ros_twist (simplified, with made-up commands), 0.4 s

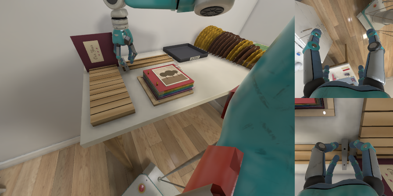R 523 -307 36, 0 -1 -100, 93 38 -1, 39, tips 0 -26 123, 27 0 123, 0 27 123, -27 0 123. L 344 467 347, 0 1 -100, 0 -100 -1, 126, tips 0 73 123, 73 0 123, 0 -73 123, -73 0 123. Base. Head -45 46. Camera 133 -57 247, 49 -49 -72, -71 -71 0

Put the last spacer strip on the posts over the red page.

right_twist: {linear: {x: 0.000, y: 0.002, z: -0.016}, angular: {x: 0.00, y: 0.00, z: 0.00}}
right_gripper: {position: 0.039}
right_thumb: {thumb_x: 0.000, thumb_y: 0.000, thumb_z: 0.000}
right_index: {index_x: 0.000, index_y: 0.000, index_z: 0.000}
right_middle: {middle_x: 0.000, middle_y: 0.000, middle_z: 0.000}
right_ring: {ring_x: 0.000, ring_y: 0.000, ring_z: 0.000}
left_twist: {linear: {x: 0.000, y: 0.000, z: 0.000}, angular: {x: 0.00, y: 0.00, z: 0.00}}
left_gripper: {position: 0.126}
left_thumb: {thumb_x: 0.000, thumb_y: 0.000, thumb_z: 0.000}
left_index: {index_x: 0.000, index_y: 0.000, index_z: 0.000}
left_middle: {middle_x: 0.000, middle_y: 0.000, middle_z: 0.000}
left_ring: {ring_x: 0.000, ring_y: 0.000, ring_z: 0.000}
cmd_vel: {linear: {x: 0.000, y: 0.000}, angular: {z: 0.000}}
head: {pan: 0.00, tilt: 0.00}
